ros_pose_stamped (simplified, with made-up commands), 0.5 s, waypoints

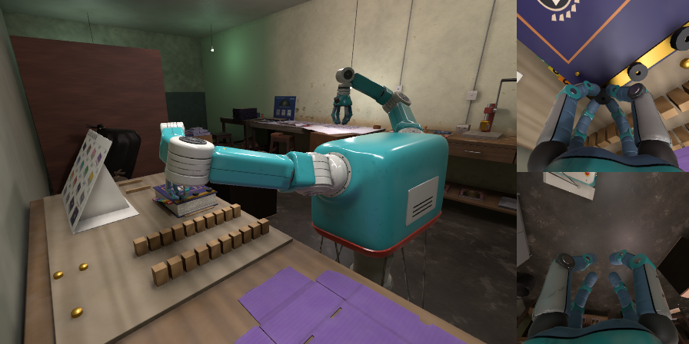R 389 -292 274, 0 -1 -100, 89 -46 0, 28, tips 0 -21 123, 21 0 123, 0 21 124, -21 0 123. L 418 516 83, 0 -1 -100, 17 -99 1, 16, tips 0 15 122, 14 0 122, 0 -15 122, -15 0 122. Base. Camera -369 755 410, 78 -56 -30, -59 -81 -1
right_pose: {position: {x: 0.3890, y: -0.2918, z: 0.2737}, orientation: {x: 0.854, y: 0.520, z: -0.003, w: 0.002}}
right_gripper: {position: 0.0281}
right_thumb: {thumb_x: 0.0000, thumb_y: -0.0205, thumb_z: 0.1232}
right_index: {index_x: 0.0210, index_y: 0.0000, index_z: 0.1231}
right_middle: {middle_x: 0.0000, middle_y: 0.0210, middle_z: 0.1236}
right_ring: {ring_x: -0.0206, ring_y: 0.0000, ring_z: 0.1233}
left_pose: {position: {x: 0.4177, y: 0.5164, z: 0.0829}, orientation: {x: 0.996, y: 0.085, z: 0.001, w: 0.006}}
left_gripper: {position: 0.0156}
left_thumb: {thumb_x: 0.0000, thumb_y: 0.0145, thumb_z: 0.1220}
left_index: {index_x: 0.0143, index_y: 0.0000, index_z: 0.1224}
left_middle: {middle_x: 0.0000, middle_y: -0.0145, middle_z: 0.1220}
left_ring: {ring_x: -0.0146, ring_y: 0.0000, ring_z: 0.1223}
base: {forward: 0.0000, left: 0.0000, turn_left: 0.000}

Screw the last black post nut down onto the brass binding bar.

right_pose: {position: {x: 0.3888, y: -0.2922, z: 0.2737}, orientation: {x: 0.854, y: 0.520, z: -0.003, w: 0.002}}
right_gripper: {position: 0.0282}
right_thumb: {thumb_x: 0.0000, thumb_y: -0.0205, thumb_z: 0.1234}
right_index: {index_x: 0.0207, index_y: 0.0000, index_z: 0.1230}
right_middle: {middle_x: 0.0000, middle_y: 0.0203, middle_z: 0.1236}
right_ring: {ring_x: -0.0208, ring_y: 0.0000, ring_z: 0.1234}
left_pose: {position: {x: 0.4172, y: 0.5158, z: 0.0835}, orientation: {x: 0.891, y: -0.454, z: 0.004, w: 0.006}}
left_gripper: {position: 0.0007}
left_thumb: {thumb_x: 0.0000, thumb_y: 0.0014, thumb_z: 0.1147}
left_index: {index_x: -0.0062, index_y: 0.0000, index_z: 0.1100}
left_middle: {middle_x: 0.0000, middle_y: 0.0049, middle_z: 0.1106}
left_ring: {ring_x: 0.0060, ring_y: 0.0000, ring_z: 0.1101}
base: {forward: -0.0002, left: 0.0000, turn_left: 0.000}
